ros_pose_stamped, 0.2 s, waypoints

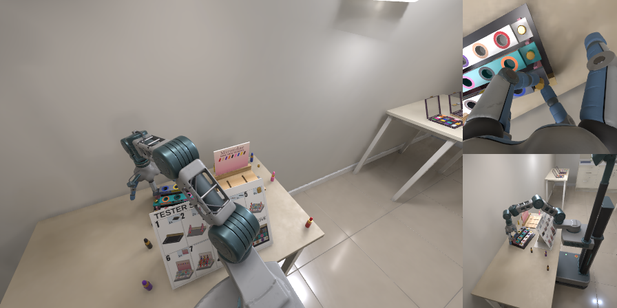R 654 233 121, 0 -1 -100, 99 15 0, 10, tips 0 -14 156, 98 0 156, 0 15 156, -98 0 155. Base. Camera 17 126 759, 70 -33 -63, -43 -90 0
pose: {position: {x: 0.6539, y: 0.2328, z: 0.1207}, orientation: {x: 0.651, y: 0.759, z: -0.002, w: 0.001}}
gripper: {position: 0.0103}
thumb: {thumb_x: 0.0000, thumb_y: -0.0141, thumb_z: 0.1563}
index: {index_x: 0.0976, index_y: 0.0000, index_z: 0.1556}
middle: {middle_x: 0.0000, middle_y: 0.0152, middle_z: 0.1565}
ring: {ring_x: -0.0978, ring_y: 0.0000, ring_z: 0.1553}
base: {forward: 0.0000, left: 0.0000, turn_left: 0.000}

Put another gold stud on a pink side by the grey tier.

pose: {position: {x: 0.6540, y: 0.2329, z: 0.1166}, orientation: {x: 0.651, y: 0.759, z: -0.002, w: 0.001}}
gripper: {position: 0.0000}
thumb: {thumb_x: 0.0000, thumb_y: -0.0045, thumb_z: 0.1517}
index: {index_x: 0.0986, index_y: 0.0000, index_z: 0.1556}
middle: {middle_x: 0.0000, middle_y: -0.0028, middle_z: 0.1465}
ring: {ring_x: -0.0974, ring_y: 0.0000, ring_z: 0.1555}
